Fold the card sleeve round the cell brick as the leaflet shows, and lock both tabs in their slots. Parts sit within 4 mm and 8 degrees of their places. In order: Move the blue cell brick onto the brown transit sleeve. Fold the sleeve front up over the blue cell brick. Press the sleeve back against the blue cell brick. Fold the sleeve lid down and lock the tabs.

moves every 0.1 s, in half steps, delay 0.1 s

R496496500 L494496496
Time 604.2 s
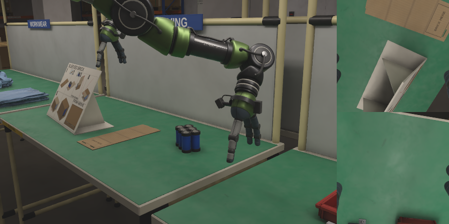C515 R544581469500600500559500581126t500425646i512574647m488574647e474493474 L434541632500600500441500419126t500575645i512426647m488426647e385449593

hold
hold
hold
hold
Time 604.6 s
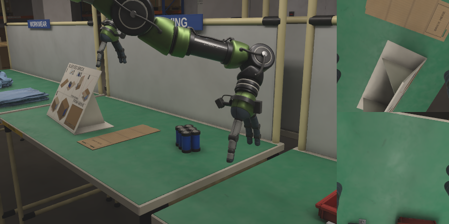C515 R544581469500600500559500581126t500425646i512574647m488574647e474493474 L434541632499600500441499419126t500575645i512426647m488426647e385450593

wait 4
Rt500501500i500499500m500499500 L494496496501502497500t500499500i500501500m500501500
R493498505500494500500t500509500i500491500m500491500 L503494501501506493500t500491500i500509500m500509500
R492498512500486500500t500512500i500488500m500488500 L514490507501514487500t500488500i500512500m500512500
R489500524502476499500t500511499i500489499m500489499 L527486513501524478500t500489500i500511500m500511500
R485502532502468499500t500510499i500490499m500490499 L533484517501532471500t500489500i500511500m500511500
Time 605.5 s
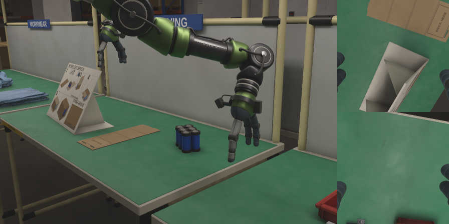C515 R544581470499600500555500584111t500435646i512563647m488563647e472495475 L436540633504600500438502422112t500565646i512436647m488436647e385450593

R484502539502464499500t500509501i500494501m500494501 L538482519502536469500t500489500i500511500m500511500
R480502541503462501500t500503500i500498500m500498500 L536482519504536468500t500489500i500511500m500511500e494522500
R481500543503462501500t500508501i500493501m500493501 L533482517502534469500t500489500i500511500m500511500e484548494
R478500542504464500500t500518500i500485500m500485500 L528482514503534471500t500489497i500511496m500511496e486538497
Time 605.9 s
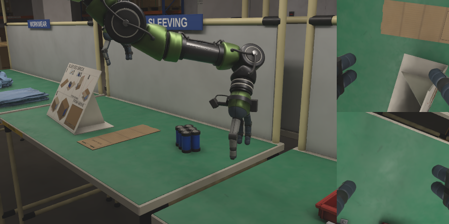C515 R542582476499600501537499593095t500444646i512556647m488556647e466500478 L444538637521598499425515436085t500552646i512449647m488449647e384453593

R477502544504462500500t500504500i500497500m500497500 L522484510504534472500t500489492i500511491m500511491e487538501
R474500548504460500500t500492499i500506499m500506499 L521482513503536471500t500488486i500513485m500513485e490510502
R470500554503456501500 L518480512503538471500t500490489i500508492m500508492e489506505
R465500556503454501500 L514482512503540471500t500492498i500505499m500505499e487508505
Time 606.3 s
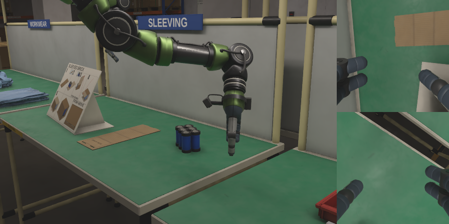C515 R538583484498600503515497599088t500447646i512552647m488552647e459505480 L450535639536593494417529452053t500536635i512466635m488466635e382458593

R464498559504452500500t500498500i500502500m500502500 L509482511505540472500t500498496i500502497m500502497e484520504
R462498559505452502500 L502484510506538474500t500496498i500503498m500503498
R460498560505450502500 L498486510504536474500t500487494i500509496m500509496
R458498559503450501500 L492486508505536476500t500500499i500499500m500499500
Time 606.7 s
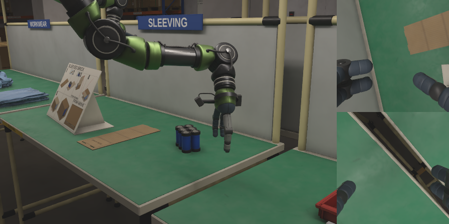C515 R533583494496600505488495599095t500443646i512556647m488556647e451509482 L452533642548586486414544473043t500530631i512470633m488470633e379463594

R456498560504450500500 L490486506505534476500t500504499i500498498m500498498
R455496558504452500500 L485488506506534478500
R453494559504452500500 L481490506507534480500
R452494557503452501500 L478490505507534482500
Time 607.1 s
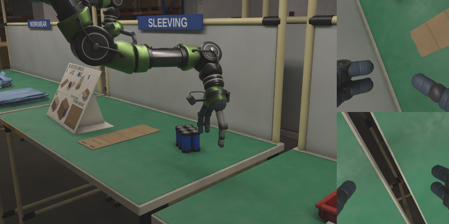C515 R526583504494600505460493591095t500443646i512556647m488556647e442513483 L451531643556580478417555491044t500531630i512470631m488470631e375468594

R450494558503450501500 L476490504507532482500
R450494556503450501500 L471490503508530484500
R450492556503450501500 L469490504508530484500
R449492554502452499500 L467490503509530485500
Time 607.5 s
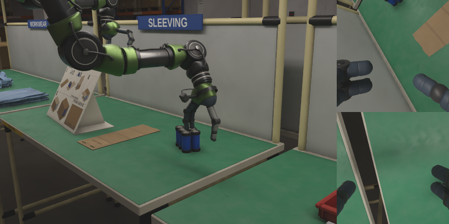C515 R518582514492600504435491576095t500443646i512556647m488556647e435516483 L448529644559575470423563509045t500532630i512470631m488470631e371474593

R446492553502452499500 L464490502510530487500
R446492553502452499500 L461490501511530489500
R445490551502450499500 L459492500511530489500
R445490551504450498500 L459490500511530489500
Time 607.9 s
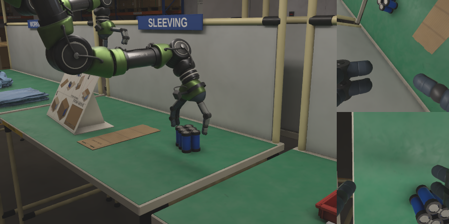C515 R510581523491600502417491555095t500443646i512556647m488556647e428518482 L442528645558573464431568526045t500532630i512470631m488470631e367480593

R445490549504450498500 L456490499511528491500
R443490550503452497500 L456488499514528492500
R443488550501452497500 L454490498515528494500
R440488549501452497500 L454490498515528494500
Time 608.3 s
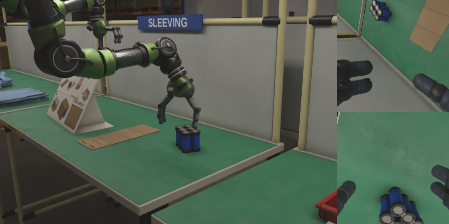C515 R501579532492600501405492529095t500443646i512556647m488556647e421520479 L435526645556573460440569541045t500532630i512470631m488470631e362485591

R442486548503452497500 L452490499514528496500
R439488547502450495500 L450488499514528496500
R439488547502450495500 L448486500514528498500
R439488547502450495500 L447486498516528498500
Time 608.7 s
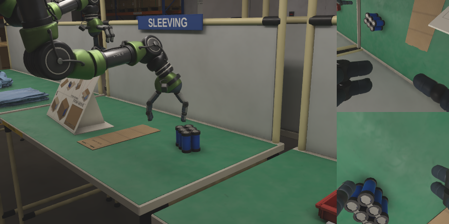C515 R491577540494600500400494500095t500443646i512556647m488556647e416521477 L428525645551575457450566556045t500532630i512470631m488470631e358489590

R437486546502452495500 L445486499517528499500
R436486544502452495500 L445484499518526501500
R441486540502456495500 L447484498517524504500
R449488534502462495500 L455484497514520503500
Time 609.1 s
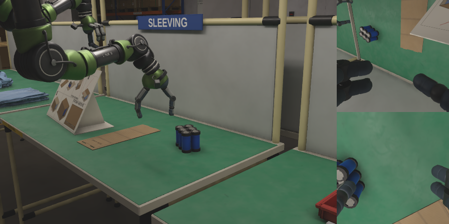C515 R481575548498600499404498472095t500444646i512556647m488556647e412521474 L418523645544579457460560569045t500532630i512470631m488470631e354494588

R463492524503474497500 L468490496510516502500
L482494499
R491496504502494499500
hold
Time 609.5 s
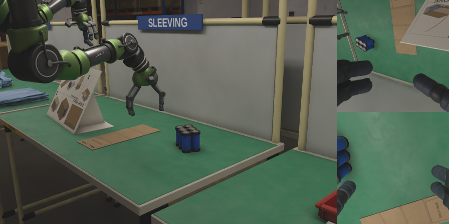C515 R475574552500600500409500458095t500443646i512556647m488556647e411521473 L413521645540582458466556576045t500532630i512470631m488470631e353495587

R499500498
hold
hold
hold
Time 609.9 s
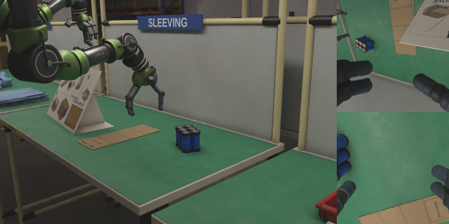C515 R475574552500600500409500458095t500443646i512556647m488556647e411521473 L413521645539582458466556576045t500532630i512470631m488470631e353495587

R498498496 L498496496
L498496494
hold
R498498496
hold
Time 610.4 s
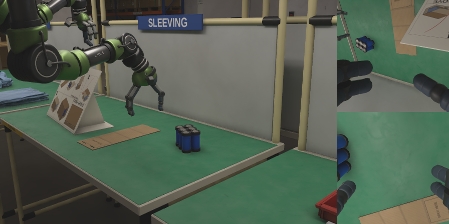C515 R475574552500600500409500458095t500443646i512556647m488556647e411521473 L413521645539582458466556576045t500532630i512470631m488470631e353495587

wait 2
B503500498
B511499494
B523498488
B534496483
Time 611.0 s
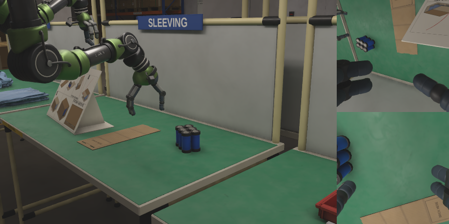C515 R478573552501600500409501459095t500444646i512556647m488556647e413521475 L417520646539582458467555576045t500532630i512470631m488470631e358495590

B542495478
B547495476
B549495474
B548495475
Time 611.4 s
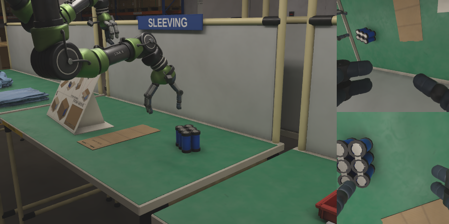C515 R497574559500600500406500466095t500444646i512556647m488556647e426521485 L443522657536582455472556578045t500532630i512470631m488470631e377495603

B543495477
B536496481
B527497485
B516498491
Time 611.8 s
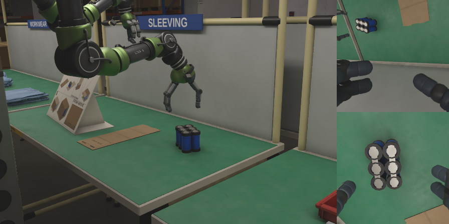C515 R511574561500600500404500471095t500444646i512556647m488556647e436521491 L463521662533582453477556580045t500532630i512470631m488470631e395495612

hold
hold
hold
hold
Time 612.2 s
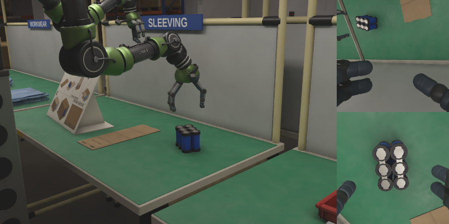C515 R512574561500600500404500472095t500444646i512556647m488556647e437521491 L464521662533582453477555580045t500532630i512470631m488470631e396495613

hold
hold
hold
hold
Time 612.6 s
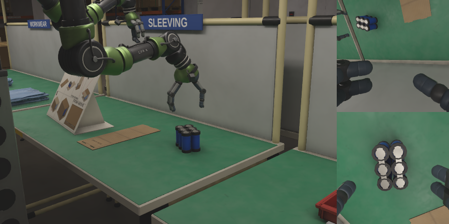C515 R513574561500600500404500472095t500444646i512556647m488556647e437521492 L465521663533582452477556580045t500532630i512470631m488470631e397495613

hold
hold
hold
hold
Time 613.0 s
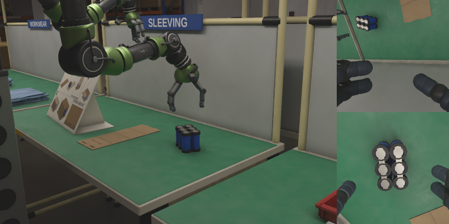C515 R512574561500600500404500472095t500444646i512556647m488556647e437521492 L464521662533582453477556580045t500532630i512470631m488470631e396495613

hold
R500506500e503508503 L499506498e501504502
R499520498e503522501 L499520498e501520502
R497540497e501538502 L497540497e501538502
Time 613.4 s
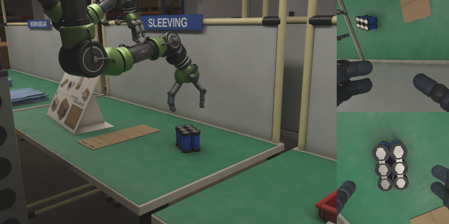C515 R512575561500600500404500472095t500444646i512556647m488556647e437522492 L465522662533582453477556580045t500532630i512470631m488470631e396496613

R497556497e501550502 L497556497e500550500
R499564498e503554503 L497564497e500554500
R499560498e503554503 L499560498e500554500
R500552500e503554503 L499552498e503552501
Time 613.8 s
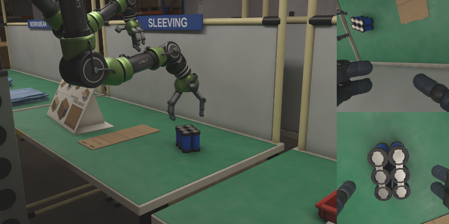C515 R512585561500600500404500472095t500444646i512556647m488556647e437531492 L464532662533582453477556580045t500532630i512470631m488470631e396505613

R499538498e503554503 L499538498e504548505
R499522498
hold
hold
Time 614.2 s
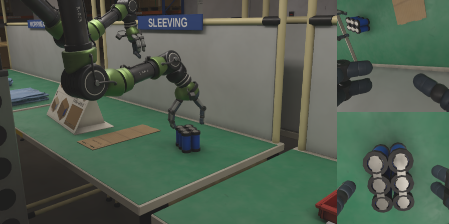C515 R512590561500600500404500472095t500444646i512556647m488556647e437538492 L465537662533582453477556580045t500532630i512470631m488470631e396512613

hold
R497500499
hold
hold
L496514500500506500500
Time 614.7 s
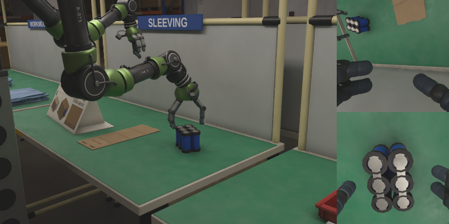C515 R512590561500600500404500472095t500444646i512556647m488556647e437538492 L465537662533582453477556580045t500532630i512470631m488470631e396511613

L489534500498514501500
L482564499497526503500
L475588497497534503500
L472606495497540503500
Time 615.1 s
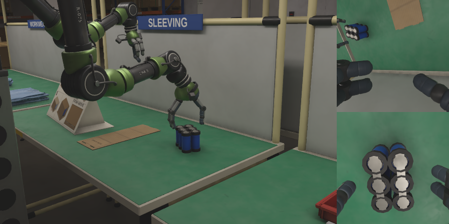C515 R512590561500600500404500472095t500444646i512556647m488556647e437538492 L462546662526581448486556581045t500532630i512470631m488470631e396512613

L468614492497544503500
L467616488497544503500
L463616485496544502500
L462616481496542500500
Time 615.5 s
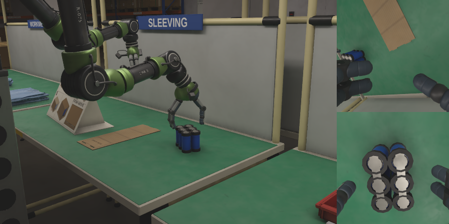C515 R512590561500600500404500472095t500444646i512556647m488556647e437538492 L457565661510580441506559581045t500532630i512470631m488470631e394513613

L462616481497542499500
L465606480498538496500
L471590482498532496500
L479562487500520496500
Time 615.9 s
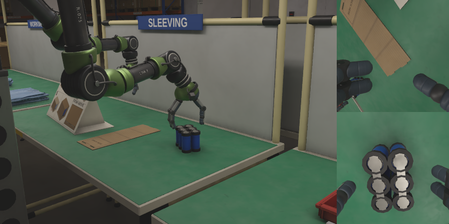C515 R512590561500600500404500472095t500444646i512556647m488556647e437538492 L451584658497579438525560576045t500532630i512470631m488470631e394513613

L488532492501510497500
hold
hold
hold
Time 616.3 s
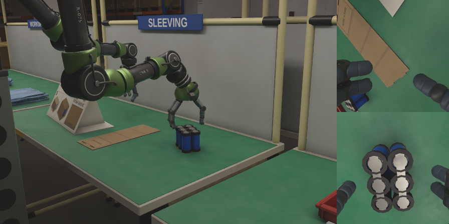C515 R512590561500600500404500472095t500444646i512556647m488556647e437538492 L449588657495579439529560575045t500532630i512470631m488470631e393514613

R500504506 L499498498500500500500
R503514512
R502530514500498500500
R499544513t500504500i500496500m500496500
R496552512i500495500m500495500
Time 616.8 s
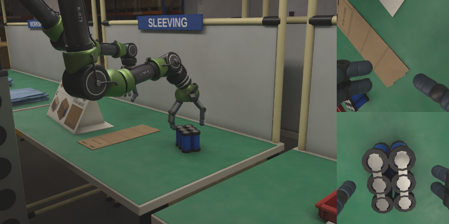C515 R512594563500600500404500471095t500444646i512556647m488556647e438537493 L449588657495579439529560575045t500532630i512470631m488470631e393514613

R496554510t500504500i500495500m500495500 L497498499
R497550508t500504500i500495500m500495500
R496542506t500504500i500495500m500495500
R496526502t500505500i500495500m500495500
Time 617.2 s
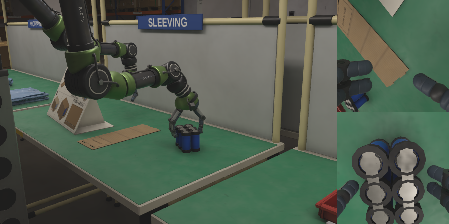C515 R512602565500600500404500471084t500449646i512549647m488549647e439537495 L449588657495579439529560575045t500532630i512470631m488470631e393514613

Rt500505500i500495500m500495500
Rt500505500i500495500m500495500
Rt500505500i500495500m500495500
Rt500500499i500495500m500495500
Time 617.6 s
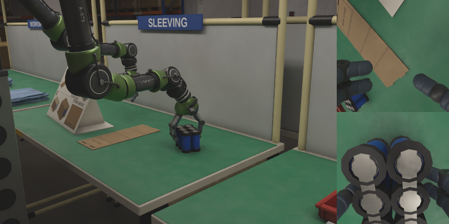C515 R512605565500600500404500471073t500454646i512544647m488544647e439537495 L449588657495579439529560575045t500532630i512470631m488470631e393514613

Rt500499500i500495500m500495500
Ri500499500m500495500
Rt500514499i500491499m500491499
Rt500528495i500481497m500481497
Rt500538490i500472494m500473494
Rm500472494
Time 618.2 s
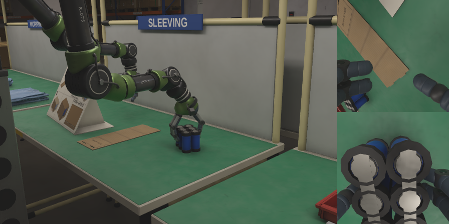C515 R512605565500600500404500471066t500456645i512540646m488540646e439537495 L449588657495579439529560575045t500532630i512470631m488470631e393514613

Rt500537490i500470493m500470493
R497498499
hold
R497490499
R497476499
R488456503
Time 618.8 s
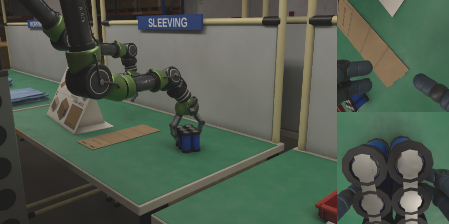C515 R512605565499600500404499471065t500457645i512540646m488540646e439537495 L449588657495579439529560575045t500532630i512470631m488470631e393514613

R470434512501494497500
R441432520502490499500
R414440532500486500500
R395456540500484500500
